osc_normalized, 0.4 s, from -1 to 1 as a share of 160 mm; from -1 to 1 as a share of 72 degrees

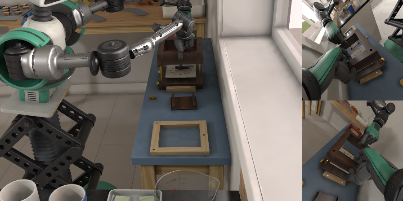R 538 147 993, -1 12 -99, 0 99 12, 10, tips 17 29 108, 18 63 109, 6 45 63, -10 43 56, -22 42 51. L 539 303 994, 0 -12 -99, 1 99 -12, 10, tips 17 -29 107, 18 -63 108, 7 -45 63, -10 -43 56, -22 -41 51. Base. Camera 570 -1276 1552, -10 88 -47, 99 8 -7

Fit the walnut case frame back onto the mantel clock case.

[-0.003, -0.006, -0.032, -0.012, -0.001, 0.004, 1.00, 0.000, 0.000, 0.000, 0.000, 0.000, 0.000, 0.000, 0.000, 0.000, 0.000, 0.000, 0.000, 0.000, 0.000, 0.000, -0.005, -0.007, -0.041, -0.007, 0.001, 0.007, 1.00, 0.000, 0.000, 0.000, 0.000, 0.000, 0.000, 0.000, 0.000, 0.000, 0.000, 0.000, 0.000, 0.000, 0.000, 0.000, 0.000, 0.000, 0.000]
